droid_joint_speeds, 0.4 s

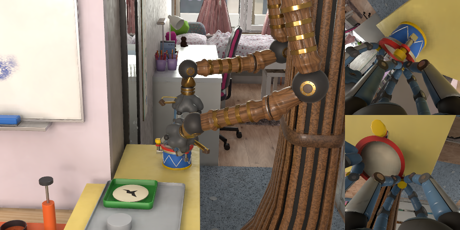R joints -15 -19 -4 106 0 -87 140, 367 -110 112, 0 0 -100, -52 -86 0, 19, tips 0 -20 177, 19 -1 177, 0 19 177, -20 -1 177. L joints -25 -24 8 93 64 -45 -85, 412 13 120, 35 -75 -56, -24 51 -83, 12, tips 0 16 179, 16 0 178, 0 -16 179, -16 0 179. Torso joints 670. Camera 209 1738 829, 11 -94 -32, -99 -12 0

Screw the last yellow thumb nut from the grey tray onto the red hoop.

[-0.14, 0.01, 0.10, 0.02, 0.04, -0.02, -0.54, 0.88, 0.000, -0.039, 0.019, 0.045, 0.000, 0.024, 0.000, 0.056, 0.033, -0.049, 0.002, 0.024, 0.00, 0.00, 0.00, 0.00, 0.00, 0.00, 0.00, 0.91, 0.000, 0.000, 0.000, 0.000, 0.000, 0.000, 0.000, 0.000, 0.000, 0.000, 0.000, 0.000, 0.000]
